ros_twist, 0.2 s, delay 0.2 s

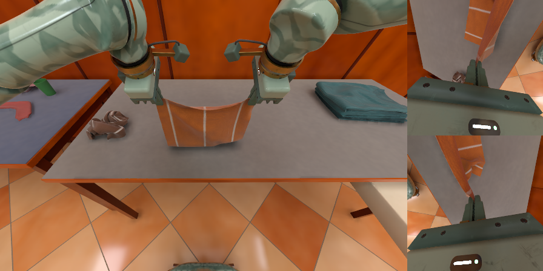R 541 -135 1004, 43 1 -90, 90 -1 43, 2. L 542 124 1004, 43 0 -90, -90 -1 -43, 2. Base. Head 0 48. Camera 217 0 1216, 67 0 -74, 0 -100 0

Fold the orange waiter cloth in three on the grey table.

right_twist: {linear: {x: -0.078, y: 0.000, z: -0.047}, angular: {x: 0.00, y: 0.18, z: 0.00}}
right_gripper: {position: 0.000}
left_twist: {linear: {x: -0.079, y: -0.001, z: -0.046}, angular: {x: 0.00, y: 0.17, z: 0.00}}
left_gripper: {position: 0.000}
cmd_vel: {linear: {x: 0.000, y: 0.000}, angular: {z: 0.00}}
head: {pan: 0.00, tilt: 0.00}
